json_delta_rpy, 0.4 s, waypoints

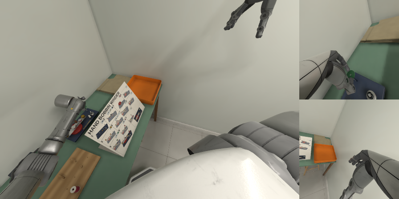R 384 -584 615, 0 0 -100, 100 0 0, 104, tips 9 -10 133, 25 112 135, 7 113 135, -11 113 131. L 799 226 79, 1 -10 -99, -99 -17 0, 11, tips 16 -31 123, 18 -70 124, 7 -47 73, -10 -44 66. Base. Camera 125 -37 736, 59 -29 -76, -45 -90 0

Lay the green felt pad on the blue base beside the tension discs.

{"right": {"position": {"x": -0.1, "y": 0.0, "z": 0.1}}, "left": {"position": {"x": -0.5, "y": -0.6, "z": -23.9}, "grip": 0.00, "thumb": {"thumb_x": 0.0, "thumb_y": -2.7, "thumb_z": -0.8}, "index": {"index_x": 0.4, "index_y": 2.9, "index_z": -1.0}, "middle": {"middle_x": 0.0, "middle_y": 0.0, "middle_z": -0.1}, "ring": {"ring_x": 0.0, "ring_y": 0.0, "ring_z": -0.1}}, "base": {"forward": 0.0, "left": -0.1, "turn_left": 0.0}}
